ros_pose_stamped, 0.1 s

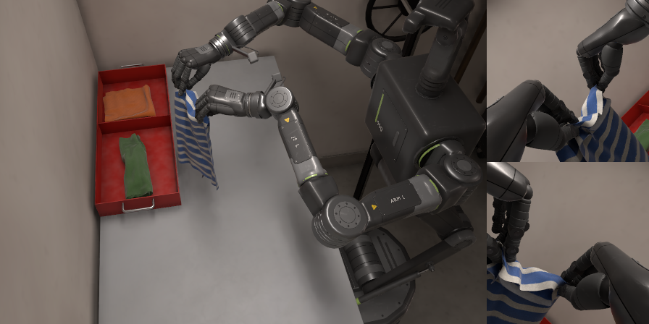R 608 -188 367, 56 28 -78, 73 29 62, 0, tips 14 43 124, 23 54 127, 5 42 123, -12 47 122, -28 49 109. L 567 -96 368, 56 -27 -78, -71 34 -62, 0, tips 16 -39 125, 22 -50 126, 4 -47 126, -12 -47 122, -28 -49 109. Base. Camera 647 752 1234, -13 -60 -79, -98 21 0
right_pose: {position: {x: 0.6081, y: -0.1882, z: 0.3669}, orientation: {x: 0.523, y: 0.786, z: 0.286, w: 0.165}}
right_gripper: {position: 0.0000}
right_thumb: {thumb_x: 0.0144, thumb_y: 0.0431, thumb_z: 0.1239}
right_index: {index_x: 0.0230, index_y: 0.0540, index_z: 0.1268}
right_middle: {middle_x: 0.0047, middle_y: 0.0424, middle_z: 0.1229}
right_ring: {ring_x: -0.0125, ring_y: 0.0473, ring_z: 0.1217}
right_little: {little_x: -0.0278, little_y: 0.0493, little_z: 0.1092}
left_pose: {position: {x: 0.5667, y: -0.0956, z: 0.3678}, orientation: {x: -0.502, y: 0.800, z: -0.279, w: 0.175}}
left_gripper: {position: 0.0000}
left_thumb: {thumb_x: 0.0156, thumb_y: -0.0385, thumb_z: 0.1247}
left_index: {index_x: 0.0220, index_y: -0.0504, index_z: 0.1257}
left_middle: {middle_x: 0.0042, middle_y: -0.0466, middle_z: 0.1255}
left_ring: {ring_x: -0.0124, ring_y: -0.0473, ring_z: 0.1215}
left_little: {little_x: -0.0276, little_y: -0.0490, little_z: 0.1094}
base: {forward: 0.0000, left: 0.0000, turn_left: 0.000}

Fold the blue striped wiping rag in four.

right_pose: {position: {x: 0.6219, y: -0.1913, z: 0.3807}, orientation: {x: 0.538, y: 0.772, z: 0.289, w: 0.177}}
right_gripper: {position: 0.0005}
right_thumb: {thumb_x: 0.0207, thumb_y: 0.0821, thumb_z: 0.0998}
right_index: {index_x: 0.0180, index_y: 0.0254, index_z: 0.1126}
right_middle: {middle_x: 0.0049, middle_y: 0.0355, middle_z: 0.1184}
right_ring: {ring_x: -0.0124, ring_y: 0.0475, ring_z: 0.1217}
right_little: {little_x: -0.0277, little_y: 0.0495, little_z: 0.1092}
left_pose: {position: {x: 0.5834, y: -0.0976, z: 0.3816}, orientation: {x: -0.487, y: 0.805, z: -0.290, w: 0.173}}
left_gripper: {position: 0.0003}
left_thumb: {thumb_x: 0.0212, thumb_y: -0.0802, thumb_z: 0.1002}
left_index: {index_x: 0.0176, index_y: -0.0252, index_z: 0.1126}
left_middle: {middle_x: 0.0053, middle_y: -0.0348, middle_z: 0.1186}
left_ring: {ring_x: -0.0124, ring_y: -0.0472, ring_z: 0.1215}
left_little: {little_x: -0.0277, little_y: -0.0492, little_z: 0.1093}
base: {forward: 0.0001, left: 0.0000, turn_left: 0.000}
